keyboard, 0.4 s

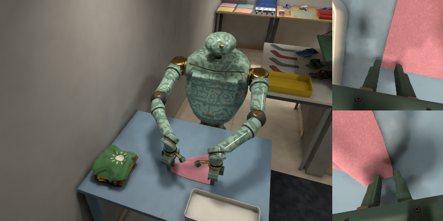R 9 1038 875, 2 100 5, -53 5 -85, 24. L 223 1042 786, 2 100 5, 30 -6 95, 27. Base. Camera 1072, -1 60 80, 100 2 0

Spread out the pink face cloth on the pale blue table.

R> f16 L> f14
